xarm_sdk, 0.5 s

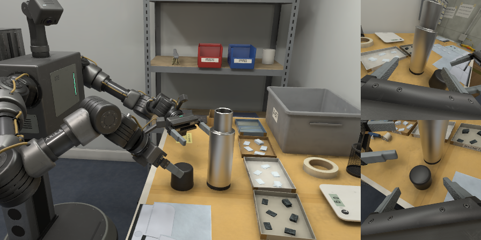R 579 -311 838, 56 43 -71, 61 -79 0, 110. L 662 -179 874, 62 -75 -21, -77 -64 0, 110. Camera 671 -1084 1275, -7 93 -35, 100 8 2
right.set_servo_cartesian([579.3, -310.6, 838.0, 179.8, -45.2, 37.7])
right.set_gripper_position(850)
left.set_servo_cartesian([662.3, -179.0, 874.2, -179.5, -77.7, -51.1])
left.set_gripper_position(850)

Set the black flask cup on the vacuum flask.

right.set_servo_cartesian([617.5, -281.0, 790.4, 179.8, -45.2, 37.7])
left.set_servo_cartesian([662.5, -179.0, 874.0, -179.6, -77.7, -51.0])
